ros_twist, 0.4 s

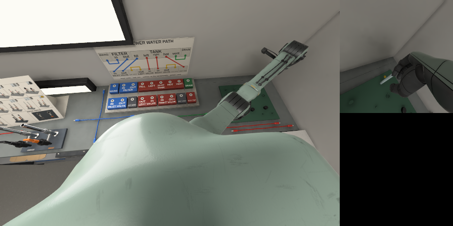R 368 -764 1078, -1 1 -100, 26 -97 -1, 24, tips 19 35 148, 31 78 150, 8 78 150, -13 48 80. Base. Camera 86 -20 1641, 38 -14 -91, -34 -94 0

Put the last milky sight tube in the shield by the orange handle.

twist: {linear: {x: 0.020, y: -0.051, z: -0.027}, angular: {x: -0.01, y: -0.01, z: 0.01}}
gripper: {position: 0.024}
thumb: {thumb_x: 0.000, thumb_y: 0.000, thumb_z: 0.000}
index: {index_x: 0.000, index_y: 0.000, index_z: 0.000}
middle: {middle_x: 0.000, middle_y: 0.000, middle_z: 0.000}
ring: {ring_x: 0.000, ring_y: 0.000, ring_z: 0.000}
cmd_vel: {linear: {x: 0.000, y: 0.000}, angular: {z: 0.000}}
